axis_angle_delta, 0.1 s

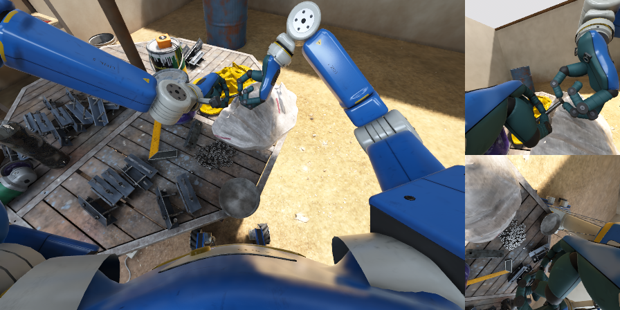R 540 -48 302, 22 87 -44, -74 -14 -66, 2, tips 18 33 106, 18 58 108, 7 43 69. L 554 -21 278, 23 -58 -78, -95 5 -32, 0, tips 18 -38 107, 19 -53 109, 7 -45 62. Camera 122 -5 635, 53 -4 -85, -7 -100 0

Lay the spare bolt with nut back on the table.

right position: 0.1 0.1 0.1; rotation: 0.23 0.88 -0.43 30.4; gripper: 0.1; thumb: 0.0 0.0 -0.1; index: 0.0 -0.2 -0.1; middle: 0.0 0.0 0.0
left position: 0.0 0.0 0.0; rotation: 0.96 0.17 -0.24 0.1; thumb: 0.1 -0.8 -0.4; index: 0.2 0.9 -0.6; middle: 0.0 0.0 0.0
